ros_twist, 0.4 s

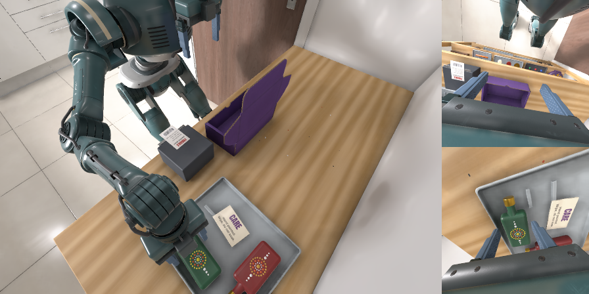R 613 -424 56, 20 -4 -98, 16 99 0, 66. L 291 -30 230, 0 0 -100, 0 100 0, 110. Base. Camera 712 -426 545, -37 42 -83, 75 66 -1

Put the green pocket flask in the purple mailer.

right_twist: {linear: {x: 0.002, y: -0.002, z: -0.050}, angular: {x: 0.00, y: 0.00, z: -0.02}}
right_gripper: {position: 0.066}
left_twist: {linear: {x: 0.000, y: 0.000, z: 0.000}, angular: {x: 0.00, y: 0.00, z: 0.00}}
left_gripper: {position: 0.110}
cmd_vel: {linear: {x: 0.000, y: 0.000}, angular: {z: 0.000}}
